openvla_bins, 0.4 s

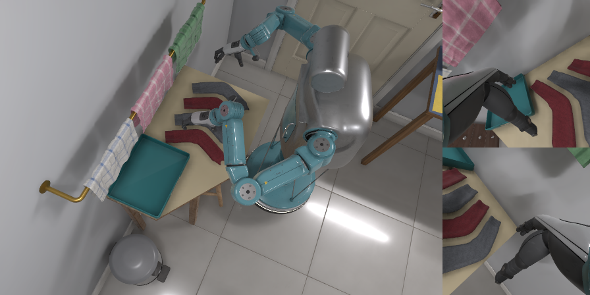R 37 -395 1556, -10 40 91, -99 -16 -3, 96, tips 15 -12 123, 21 106 124, 4 106 125. L -84 -79 1343, -9 40 91, 99 16 3, 96, tips 15 12 123, 21 -106 124, 4 -106 125. Base. Camera 2213, 10 -40 -91

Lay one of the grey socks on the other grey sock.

118 138 124 128 127 126 226 128 137 129 128 119 129 128 118 128 133 127 133 128 130 133 226 128 119 129 128 137 129 128 138 128 128 128 128
